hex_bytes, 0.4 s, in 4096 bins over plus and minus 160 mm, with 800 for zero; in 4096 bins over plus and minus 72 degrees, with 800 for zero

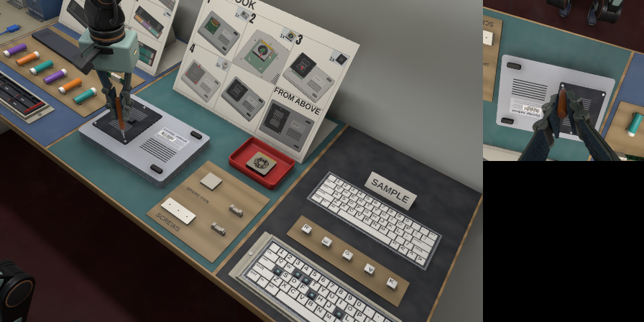R -207 619 706, 1 100 0, -99 1 11, 11. Base. Camera 739, 7 73 68, 100 -9 0

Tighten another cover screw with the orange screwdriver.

7C38847A97F97F42C5F4E800800800
